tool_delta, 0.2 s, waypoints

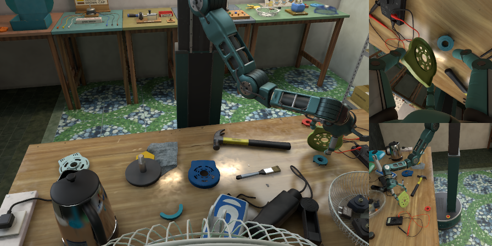R 537 648 797, 16 90 41, -97 22 -12, 109, tips 0 -65 152, 52 30 152, -55 32 152. Base. Camera 766, 0 59 81, 100 0 0

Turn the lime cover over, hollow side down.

R527516497494510500496t500502500i499500500m502499500 B500500500
